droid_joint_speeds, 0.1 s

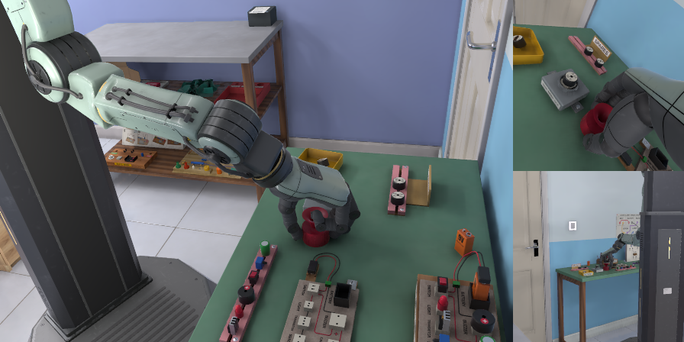R joints -9 4 84 31 -65 -48, 529 182 24, -7 6 -100, 63 77 0, 42, tips 20 23 149, 31 85 150, 8 84 150, -13 49 80. Torso joints 680. Base. Camera 897 -296 529, -61 58 -53, 73 67 -10

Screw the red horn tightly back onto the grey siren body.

[0.00, 0.00, 0.00, 0.00, 0.00, 0.00, 0.81, 0.016, 0.140, -0.056, -0.006, -0.069, -0.021, -0.005, -0.068, -0.026, 0.000, 0.000, -0.010, 0.000, 0.000, 0.000, 0.00]
